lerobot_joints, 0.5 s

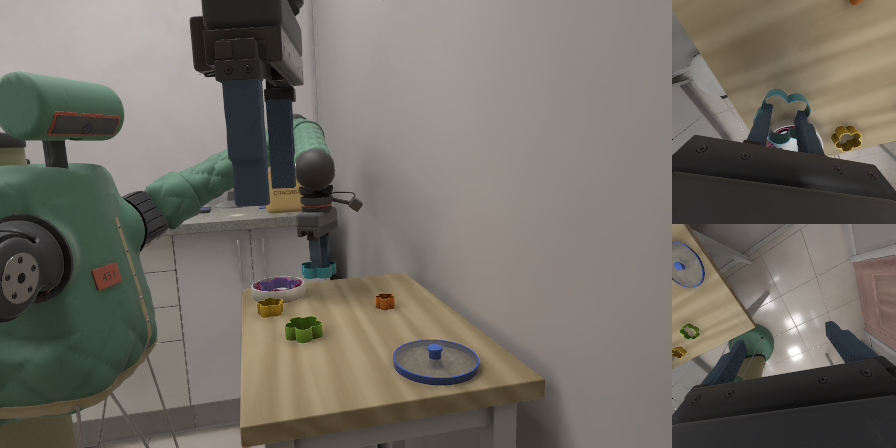R joints -5 115 26 106 -60 101 -154, 583 -541 295, 0 0 -100, 0 -100 0, 110. L joints 121 40 -109 128 109 -78 62, 560 85 64, 1 0 -100, -34 -94 -1, 32. Torso joints 453. Camera 648 -875 316, -5 98 -17, 100 4 -5
{"right_j1.pos": -4.8, "right_j2.pos": 115.3, "right_j3.pos": 26.2, "right_j4.pos": 106.2, "right_j5.pos": -59.6, "right_j6.pos": 100.7, "right_j7.pos": -153.8, "right_grip.pos": 100, "left_j1.pos": 121.5, "left_j2.pos": 40.5, "left_j3.pos": -108.9, "left_j4.pos": 128.4, "left_j5.pos": 109.5, "left_j6.pos": -77.8, "left_j7.pos": 62.3, "left_grip.pos": 29, "t1.pos": 453.3}

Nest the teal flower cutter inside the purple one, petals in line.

{"right_j1.pos": -5.0, "right_j2.pos": 115.4, "right_j3.pos": 26.1, "right_j4.pos": 106.2, "right_j5.pos": -59.7, "right_j6.pos": 100.6, "right_j7.pos": -153.8, "right_grip.pos": 100, "left_j1.pos": 123.0, "left_j2.pos": 40.2, "left_j3.pos": -107.9, "left_j4.pos": 137.6, "left_j5.pos": 110.5, "left_j6.pos": -75.4, "left_j7.pos": 74.3, "left_grip.pos": 30, "t1.pos": 454.7}
